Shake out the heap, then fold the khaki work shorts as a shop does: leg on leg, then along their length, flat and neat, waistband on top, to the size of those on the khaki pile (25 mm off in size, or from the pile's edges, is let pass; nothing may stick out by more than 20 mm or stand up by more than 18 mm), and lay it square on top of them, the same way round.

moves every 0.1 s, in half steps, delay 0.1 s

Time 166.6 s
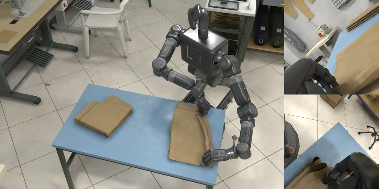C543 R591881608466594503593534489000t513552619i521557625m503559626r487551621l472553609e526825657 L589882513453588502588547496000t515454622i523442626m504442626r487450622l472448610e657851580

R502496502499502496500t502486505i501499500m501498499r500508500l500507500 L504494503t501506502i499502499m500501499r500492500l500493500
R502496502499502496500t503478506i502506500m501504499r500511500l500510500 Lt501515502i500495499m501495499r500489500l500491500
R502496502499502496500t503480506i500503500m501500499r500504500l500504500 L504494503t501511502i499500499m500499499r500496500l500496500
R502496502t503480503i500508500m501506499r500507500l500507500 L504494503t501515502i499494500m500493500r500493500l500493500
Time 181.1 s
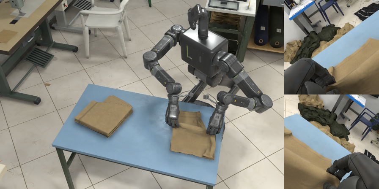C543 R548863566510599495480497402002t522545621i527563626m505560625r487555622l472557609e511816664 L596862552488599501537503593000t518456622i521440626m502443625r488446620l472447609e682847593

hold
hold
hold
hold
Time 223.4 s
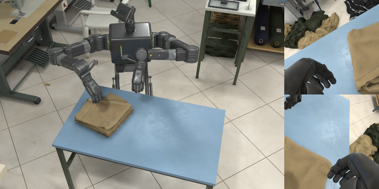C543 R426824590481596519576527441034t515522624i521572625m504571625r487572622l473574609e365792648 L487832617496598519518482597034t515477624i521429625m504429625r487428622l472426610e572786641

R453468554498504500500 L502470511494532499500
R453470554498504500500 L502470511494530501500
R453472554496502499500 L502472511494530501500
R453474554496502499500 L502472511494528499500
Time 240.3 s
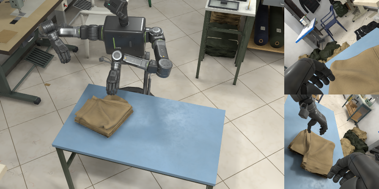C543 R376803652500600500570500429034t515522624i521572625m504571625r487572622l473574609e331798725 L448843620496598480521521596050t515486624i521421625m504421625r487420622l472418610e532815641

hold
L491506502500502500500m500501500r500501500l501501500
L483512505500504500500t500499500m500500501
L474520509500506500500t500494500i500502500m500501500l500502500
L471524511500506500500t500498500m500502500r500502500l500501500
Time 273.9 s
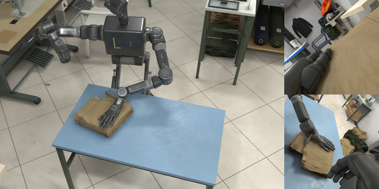C543 R376803652500600500570500429034t515522624i521572625m504571625r487572622l473574609e331798725 L443888587482592465541539582031t555396574i527354594m505346601r482354596l460375583e536836647

Li500504504r501503503
Li500504505m499502501l500501500
Lm500502502l500500499
Li499504505l500501499
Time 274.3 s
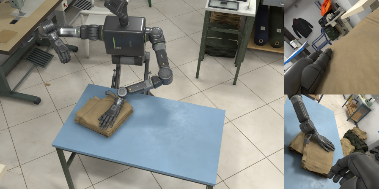C543 R376803652500600500570500429034t515522624i521572625m504571625r487572622l473574609e331798725 L443887587482592465541540582030t555396574i527356595m504347601r482355597l460377586e536836647

Ll499500498
Ll499498496
Li499503503l499497494
Ll499496493
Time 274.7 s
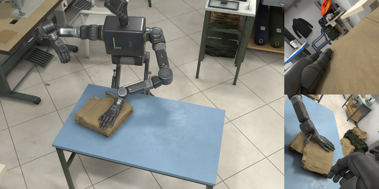C543 R376803652500600500570500429034t515522624i521572625m504571625r487572622l473574609e331798725 L443888587482592465542540582029t555396574i526357598m505347602r482355597l460377586e536836647

Li500502502m498501502l499496493
Ll499496491
Li501501501l499496492
Ll500500499
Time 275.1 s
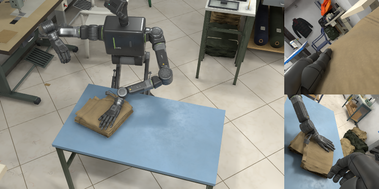C543 R376803652500600500570500429034t515522624i521572625m504571625r487572622l473574609e331798725 L443888587482592465541539582030t555396574i526358598m505346602r483355597l459373579e536836647

Lr500501503l501502504
Ll501503506
L504494503t499500500i501501501l501503504
L504482501t498499500m498502501l501503504
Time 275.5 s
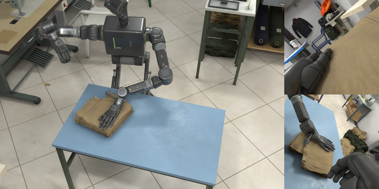C543 R376803652500600500570500429034t515522624i521572625m504571625r487572622l473574609e331798725 L443888587482592465541539582030t555396574i526357597m505346602r483355597l460374581e536836647

L504470501
L502460500t501500500i500499500r499501501
L502454502500500502500i500499499m501499499l500501501
L502452502r500499499
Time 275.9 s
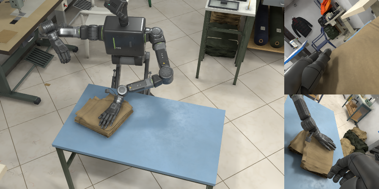C543 R376803652500600500570500429034t515522624i521572625m504571625r487572622l473574609e331798725 L443882587483592466541538583028t554396574i527357598m503348603r482357599l460377584e537833646

L502450502500500500500r500499498e504468491
L504448501502502498500e504460491
L507448505505504497500r500499499e508458491
L512444510507506497500r500499499e513456494
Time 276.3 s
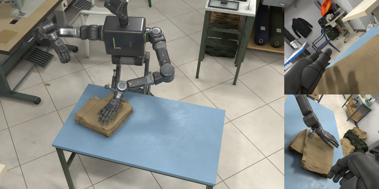C543 R376803652500600500570500429034t515522624i521572625m504571625r487572622l473574609e331798725 L443873588483593467542537583029t555396574i527357597m504347602r482356598l460377585e538828644

L515444517507506495500
L519440520507506495500
L521440526507508495500
L525438529509508496500
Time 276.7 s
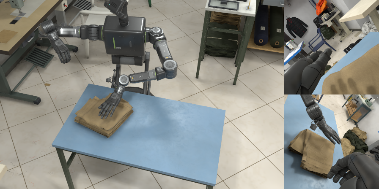C543 R376803652500600500570500429034t515522624i521572625m504571625r487572622l473574609e331798725 L446861591484595472547532582029t555396574i527357597m504347602r482355597l460377585e542819644

L529438532509508496500
L530438534509508496500e531452508
L530442534507508495500e531452510
L530442534507506495500
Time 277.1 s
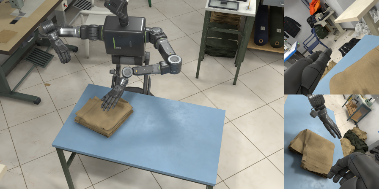C543 R376803652500600500570500429034t515522624i521572625m504571625r487572622l473574609e331798725 L452849597486597478552526581029t555396574i527357597m504347602r482355597l460377585e549810645

L530446534509508496500
L531446532509508494500
L531448530509510494500
L531450532509510494500
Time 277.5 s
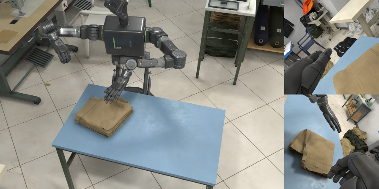C543 R376803652500600500570500429034t515522624i521572625m504571625r487572622l473574609e331798725 L457839604489598484557520580029t555396574i527357597m504347602r482355597l460377585e555802647

L533452533509510494500
L532454535509508494500
L534456533507508493500
L534460533507508493500e521474516
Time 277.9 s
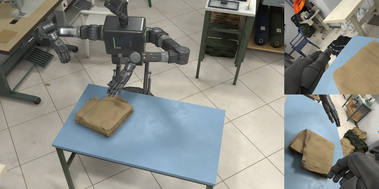C543 R376803652500600500570500429034t515522624i521572625m504571625r487572622l473574609e331798725 L464830611492599491563512577029t555396574i527357597m504347602r482355597l460377585e559797650

L533462533507508493500e521476516
L531464532507508493500e519478516
L531466530507508495500e517482515
L531470528507508495500
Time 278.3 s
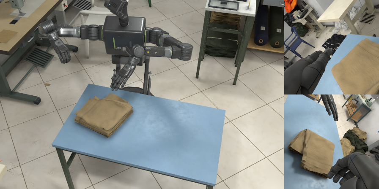C543 R376803652500600500570500429034t515522624i521572625m504571625r487572622l473574609e331798725 L470823617496600496568506573029t555396574i527357597m504347602r482355597l460377585e564792653

L530474526507506495500
L526474525505506495500
L524478523505504497500
L523480521505504497500
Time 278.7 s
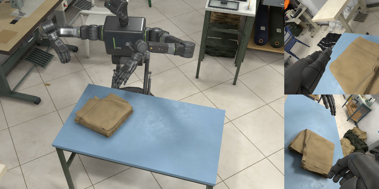C543 R376803652500600500570500429034t515522624i521572625m504571625r487572622l473574609e331798725 L475818622499600500571501570029t555396574i527357597m504347602r482355597l460377585e567789656

L517486515
hold
hold
hold
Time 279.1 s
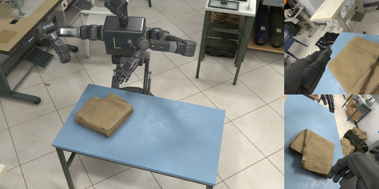C543 R376803652500600500570500429034t515522624i521572625m504571625r487572622l473574609e331798725 L478816624500600502572499569029t555396574i527357597m504347602r482355597l460377585e569789658

hold
L499510506498500502500
L498520510495500503500
L497528514495498505500
L495530515495498507500
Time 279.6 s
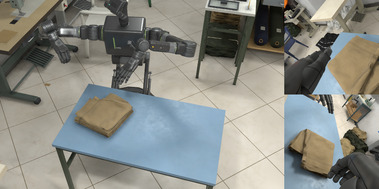C543 R376803652500600500570500429034t515522624i521572625m504571625r487572622l473574609e331798725 L477818625499600500572501569029t555396574i527357597m504347602r482355597l460377585e570790658

L493534517493496507500
L493538515493496507500
L493542515493496507500
L495546515491496506500e513522505
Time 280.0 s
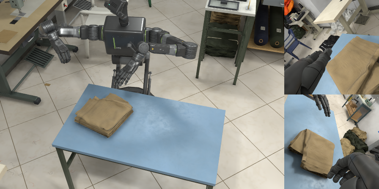C543 R376803652500600500570500429034t515522624i521572625m504571625r487572622l473574609e331798725 L475826628495600495570507571029t555396574i527357597m504347602r482355597l460377585e572793659

L495548517490496508500e511520506
L493550517490496508500
L493552515490496510500
L493556515490496510500
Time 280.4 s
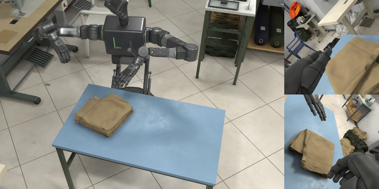C543 R376803652500600500570500429034t515522624i521572625m504571625r487572622l473574609e331798725 L473836631490599488567516572029t555396574i527357597m504347602r482355597l460377585e574798660

L493556513490496510500
L493558513488496510500
L496558511488496510500
L496558511488496510500
